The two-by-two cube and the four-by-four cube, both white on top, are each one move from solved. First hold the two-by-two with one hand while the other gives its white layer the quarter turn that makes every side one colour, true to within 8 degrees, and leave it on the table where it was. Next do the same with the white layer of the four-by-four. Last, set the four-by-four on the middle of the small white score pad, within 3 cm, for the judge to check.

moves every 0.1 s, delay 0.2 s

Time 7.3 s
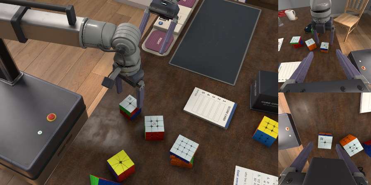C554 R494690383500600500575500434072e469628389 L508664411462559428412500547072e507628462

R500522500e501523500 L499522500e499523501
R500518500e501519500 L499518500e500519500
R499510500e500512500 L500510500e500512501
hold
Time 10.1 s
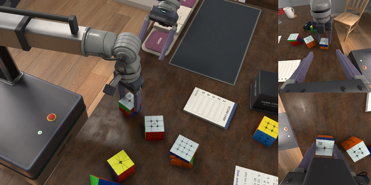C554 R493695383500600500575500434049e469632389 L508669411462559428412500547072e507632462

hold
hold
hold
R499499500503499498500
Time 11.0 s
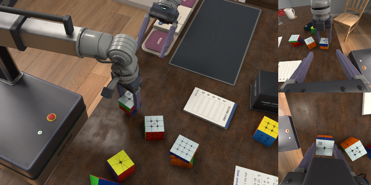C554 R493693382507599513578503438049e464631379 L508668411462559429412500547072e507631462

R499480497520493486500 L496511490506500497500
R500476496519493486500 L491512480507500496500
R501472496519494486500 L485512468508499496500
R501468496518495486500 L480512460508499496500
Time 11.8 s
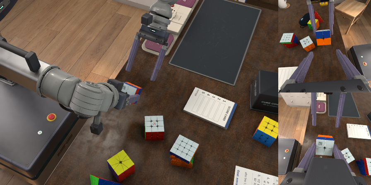C554 R494675379533569564588500453049e451631351 L500678391469574440411500546072e495631436

R499496501502500499500 L489500479
L493499488500500499460
R500499501 L496499495499500500460
L498498499499500500460
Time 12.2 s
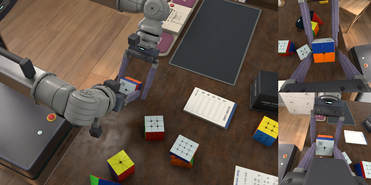C554 R493672379536564568589500454049e450631350 L494680379470577443411500546072e490631427

hold
L500498500500500500460
L500499500501500500460
L499499500501500500490
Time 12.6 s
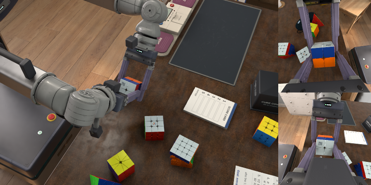C554 R494672379536564568589500454049e450632350 L493680379470576443411500546051e490632427

L499499501500500500490
L499499501500500500490
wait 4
R500499500502505504500
R500499500504509509500
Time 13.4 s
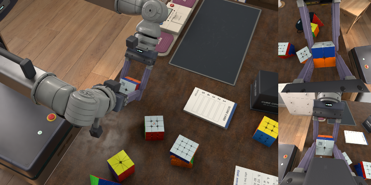C554 R494672379535564568589500454049e450632350 L493680379470576443411500546049e490632427

R500499500506511512500 L500499500500499499500
R500498500506511512500
R500498500505510510500
R500498500505510509500
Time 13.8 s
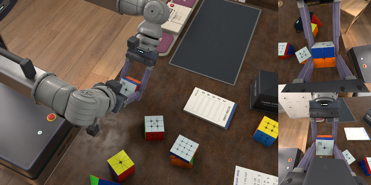C554 R493672380535564568583513445051e450632350 L493680379467576444412497548050e491632426

R500499499504509509500
R499499499504508508500
R500499500504507508500
R499499501502506506490
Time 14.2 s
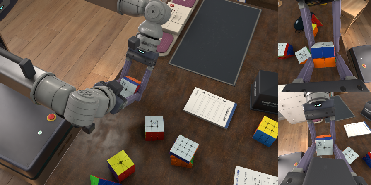C554 R494672379536564568575525438049e450632349 L493680378469576444412499547049e491632426

R500499500502505504490
R500499500501504504490
R500500500501503503500
R500500500501503503500
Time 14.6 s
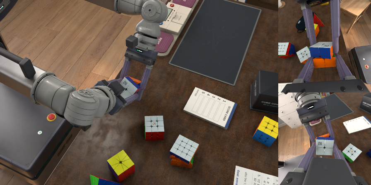C554 R493672379535564568568532434049e450631350 L493679379470577443411500546049e490631427

hold
hold
hold
hold
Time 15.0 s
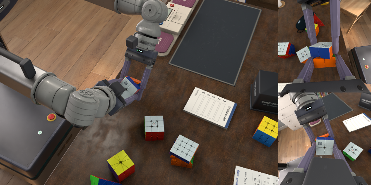C554 R493672379535564568566535433049e450631350 L493680379470577443411500546049e490631427

R500500500505511511500
R500500500511522523500
R500500500515529530500
R500500500516531532500
R500500500516530532500
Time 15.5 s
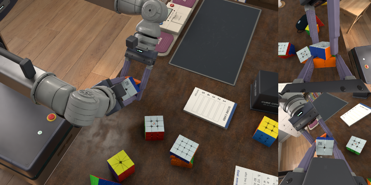C554 R493672380535564568534559427049e450631350 L493680379470577443411500546049e490631427

R500500499514527528500
R500500499510521522500
R500500499507515515500
R500500500503507507500
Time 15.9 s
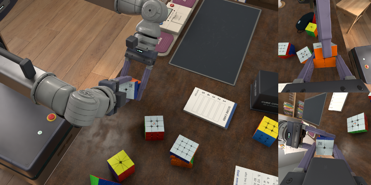C554 R493671380535563569479577440050e450631349 L493680378471577443411501546049e490631427

R501500499500503503500 L500499501
hold
hold
hold
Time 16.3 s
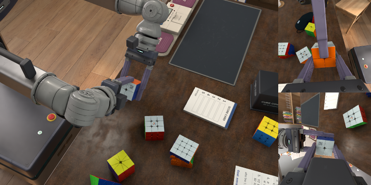C554 R494671379535563569471577443049e450631349 L493680378469577443412499547049e491631426

hold
L500499501500499499523
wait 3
R499500500
hold
hold
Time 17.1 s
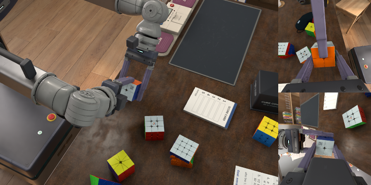C554 R494672379535564568470577443049e450631349 L493680379470577443411500546063e490631427

hold
hold
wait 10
R500499500 L508498516499500500500
R500502501498500501500 L517497533
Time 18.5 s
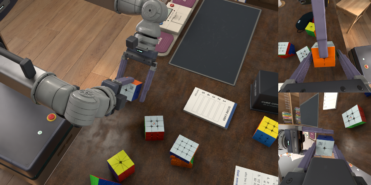C554 R493672379535564568470577443049e450631350 L493680379470577443411500546072e490631427

R500513502492501505500 L525493546496500502500
R499525503486502509500 L527488551493501504500
R500532504481504514500 L526484554492501504500
R500534505478506517500 L522483548491501505500
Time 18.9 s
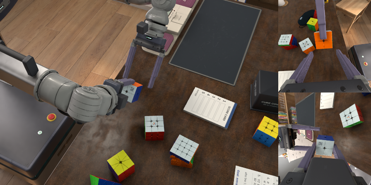C554 R494677380532573560464568436049e452631354 L503677396468573439411500546072e499631444

R500531505476507517500 L513483531491500505500
R499525504476508517500 L505483515492500504500
R499518504476508516500 L499486506494500503500
R499511504477508515500 L498491503496500502500
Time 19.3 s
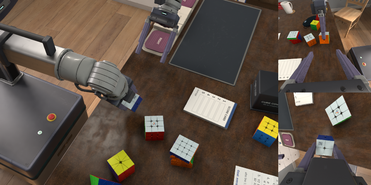C554 R494691382515594530444533424049e461631372 L509670410464562430412500547072e508631460

R500506504482507511500 L498495501
R500502503488505507500
R499500501494502503500 L499499500
hold
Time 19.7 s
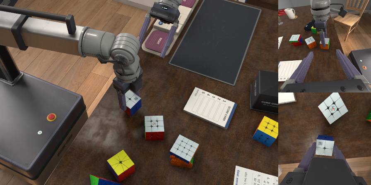C554 R494694383500600503434502425049e470631387 L509668411462559428412500547072e508631462

R499499500500500500500
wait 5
R500500500 L499500500
R499505500e501506500 L499505500e501506500
R499512500e500513500 L499511500e501513500
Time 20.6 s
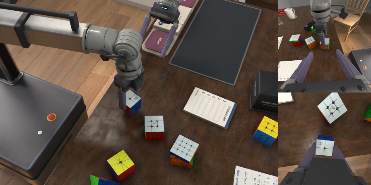C554 R494694383499600501433500425049e470631388 L509669411462559428412500547072e508631462

R499515500e500516500 L499515500e501516500
R500512500e501513500 L500512500e501513500
hold
hold
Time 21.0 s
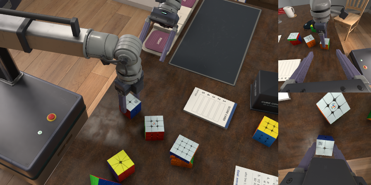C554 R494700383499600501433500425049e470637388 L509674411462559428412500547072e508637462

hold
hold
hold
hold
R499499500500500500523
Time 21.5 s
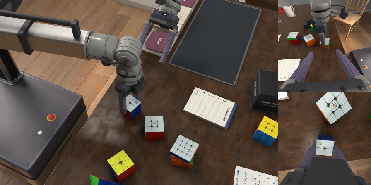C554 R494700383499600501433500425049e470637388 L509674411462559428412500547072e508637462

hold
hold
hold
hold
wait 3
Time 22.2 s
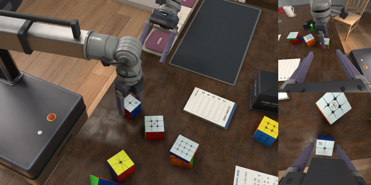C554 R494700383499600501433500425072e470637388 L509674411462559428412500547072e508637462

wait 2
R500498500 L499497500
R500492500e500493500 L499492500e500493500
R499483500e500485500 L499483500e501485500
R499475500e500479500 L499475500e501479500
R499472500e500477500 L499471500e501477501
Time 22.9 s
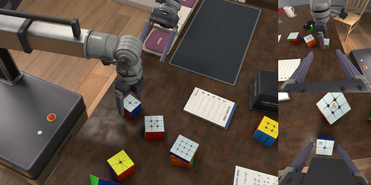C554 R494697383499600501433500425072e470634388 L509671411462559428412500547072e508634462

R499471500e500477500 L499471500e502477501
R499473500e500478500 L499474500e501478500
R500477500e500478500 L499479500e500478498
R500486500e500487500 L500488500e500487498
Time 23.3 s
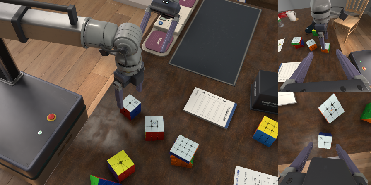C554 R494687383499600501433500425072e470624388 L509661411462558428412500547072e508624462

hold
hold
L499499500
hold
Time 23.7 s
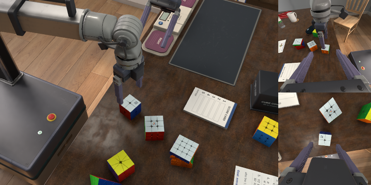C554 R494684383499600501433500425072e470621388 L509658411462559428412500547072e508621462

R500499499500500500508 L500498499500500500508
R509499489500497500500 L507499490500501500500
R521499477500494500500 L516499478500502500500
R532499465500491500500 L526499468500502500500
R539499458500489499500 L532499462500502500500
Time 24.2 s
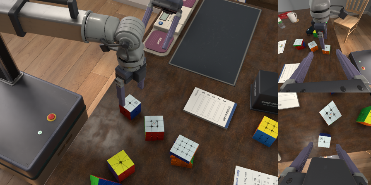C554 R498684379499600501437500423072e474621384 L512658407461559429412500548079e512621458

R542499456500489499500 L533499459500502500500
R541499456499489499500 L532499460500502500500
R541499457499488499500 L532498459500502500500
R540499457499488499500 L532498460500502500500
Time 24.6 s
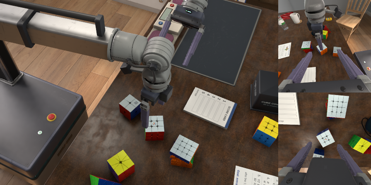C554 R516684361499600501450500413080e492621368 L526658390459559430414500551080e528621442

R536499462499490499500 L528498464500502500500
R527498471499493500500 L522498474500502500500
R515498484500496500500 L512498485
R505498494500498499500
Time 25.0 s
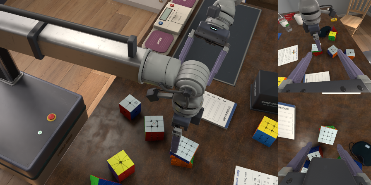C554 R531684345499600500463500407080e507621354 L538658375456559432416499554080e542621427

hold
hold
hold
hold
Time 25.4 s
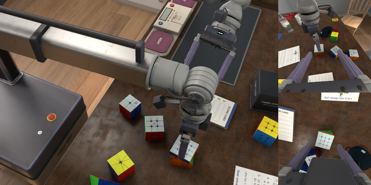C554 R532684343500600500465500406080e508621352 L539658374456559432416499554080e543621426

L499498500
R500498501
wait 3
R499499500 L499499500
R499505500e501507500 L499505500e500507500
R499514500e501515500 L499514501e500515500
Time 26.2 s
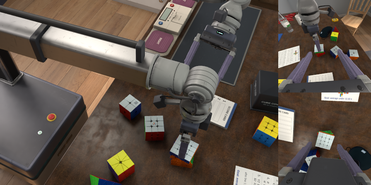C554 R532684344500600500465500406080e508621352 L539658374456559432416499554080e543621426

R500522500e501521500 L500522501e499521500
R500523501e501523500 L500523500e500523500
R499520501e501522500 L499519500e500522500
R499512501e500514500 L498512500e499514501
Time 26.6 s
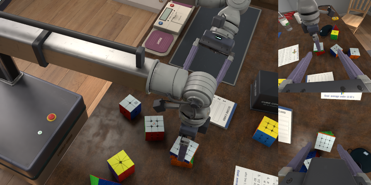C554 R532691343500600500465500406080e509629352 L539665374456559432416499554080e543629426

R499503500 L499503501
hold
hold
hold
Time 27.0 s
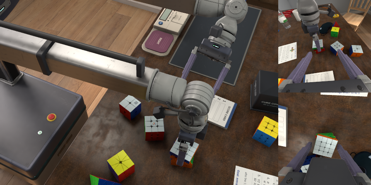C554 R532696344500600500465500406080e508633352 L539670374456559432416499554080e543633426

R499498500500500500497
R499498500500500500496
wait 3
R499498500500500500497
hold
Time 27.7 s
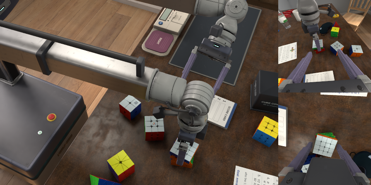C554 R532696344500600500465500406076e508633352 L539670374456559432416499554080e543633426

R500498501500500500497
hold
R499498500500500500497
R499498500
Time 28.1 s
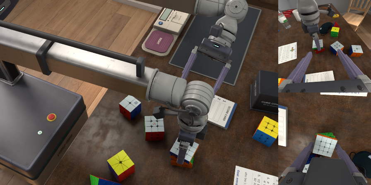C554 R532696344500600500465500406070e509633352 L539670374456559432416499554080e543633426

R499498500500500500497
hold
hold
R499498500500500500497
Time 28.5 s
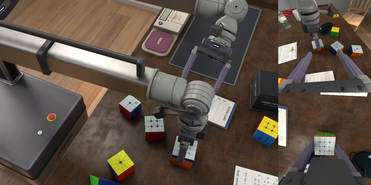C554 R532696344500600500465500406064e509633352 L539670374456559432416499554080e543633426

hold
hold
R500499500500500500497
hold
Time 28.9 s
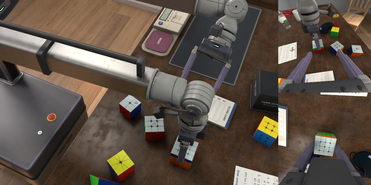C554 R532696344500600500465500406062e509633352 L539670374456559432416499554080e543633426

hold
R499498501
hold
hold
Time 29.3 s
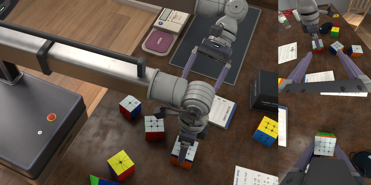C554 R532696343500600500465500406061e509633352 L539670374456559432416499554080e543633426

R499498500
R499497500 L499497500
R499492500e499494500 L499492500e500494500
R499484500e500486500 L499484500e500486500
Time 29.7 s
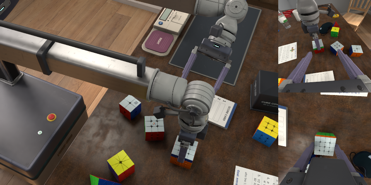C554 R532695344500600500465500406061e509632352 L539670374456559432416499554080e543632426

R499475500e500480500 L499475500e500480501
R499470500e500477500 L499470501e501477502
R499469500e500477500 L499470501e501477502
R499470501e500478500 L499472500e500478501
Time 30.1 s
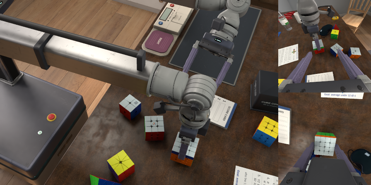C554 R532688344500600500465500406061e509625352 L539661374456558431416499554080e543625426

R499474501e500478501 L499478500e499478499
R500483500e500485500 L499487500e499485498
R500493500
hold
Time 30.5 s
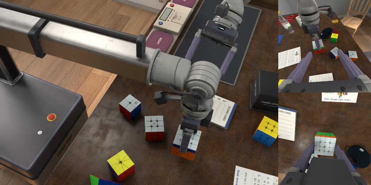C554 R532679344500600500465500406061e509616352 L539653374456559432416499554080e543616426

hold
hold
hold
hold
hold
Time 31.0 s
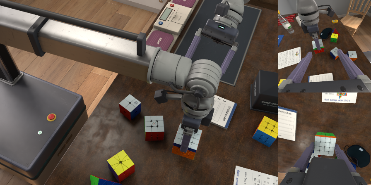C554 R532679344500600500465500406061e509616352 L539653374456559432416499554080e543616426

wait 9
R499498500501497499490
R499498500503494498490
R498497499505488496490
R498497498507482493500
R498495498509478491500 L500498500
R498493499510476489500 L501499499
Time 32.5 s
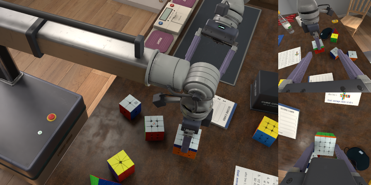C554 R532679343503600506477506403061e506616348 L539653374456559432416499554080e543616426

R498492498510475487500 L501500499501500499500
R498490498509475486500 L501502499502500498500
R497488498508476485500 L501504500503500498500
R496486500507476485500 L501506500504500497500
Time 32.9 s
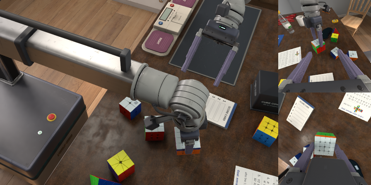C554 R532677342515596523515521403060e499616337 L540654373457560432416500554080e544616425

R494485501507477483500 L501507500504500497500
R492483503506477482500 L501506499504500497500
R491482503505478481500 L499507495504499497500
R491480504505479480500 L496506490504499497500
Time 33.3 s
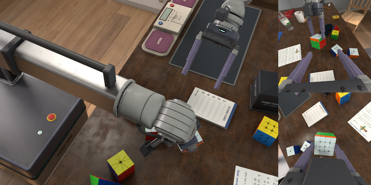C554 R530672342526588540551523417060e491616329 L541657373459565436416500554080e543616423

R491479503505482480500 L491507483504500497500
R492478504505484481500 L487507476504500497500
R493479504505488484500 L484506473504500497500
R494480503505492488500 L482505472504500497500
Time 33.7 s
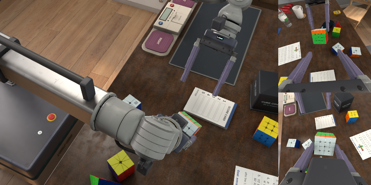C554 R527664344536576555577509437060e482616322 L539661367462570440415500553080e538616414

R495484502505495492500 L482505471504500497500
R497489501504498495500 L481504472503500498500
R499494501 L483503474502500499500
L485501477501500499500
